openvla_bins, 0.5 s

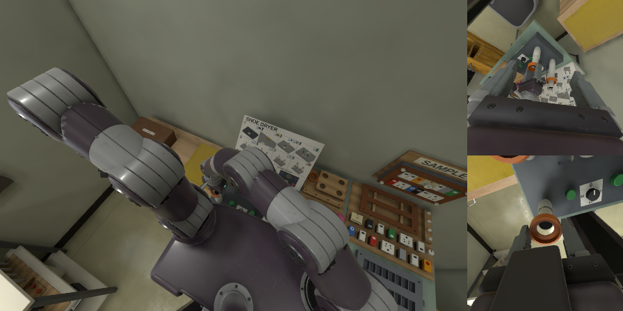R -77 157 838, 0 52 85, 84 47 -29, 55. L -295 71 699, 44 42 79, -14 -84 53, 94. Base. Camera 985, 0 -53 -85

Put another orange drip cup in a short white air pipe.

131 130 135 128 128 128 121 128 128 128 128 128 128 255 128 128 128
